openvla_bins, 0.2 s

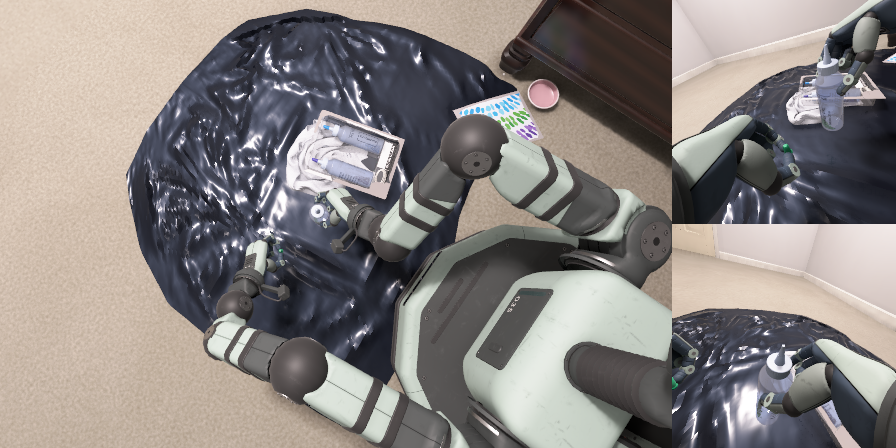R -35 -26 973, -53 26 80, -29 -95 12, 23, tips 13 14 104, 12 62 105, 6 38 53, -8 36 46. L -126 64 996, 49 -2 87, 29 95 -14, 0, tips 15 -32 90, 15 -49 92, 6 -37 56, -9 -35 49. Camera 1122, -1 -13 -99

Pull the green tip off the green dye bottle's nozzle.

147 105 117 128 130 144 26 128 128 128 129 129 129 128 128 128 128 128 128 123 145 155 124 114 112 0 128 128 128 128 128 128 128 128 128 128 128 128
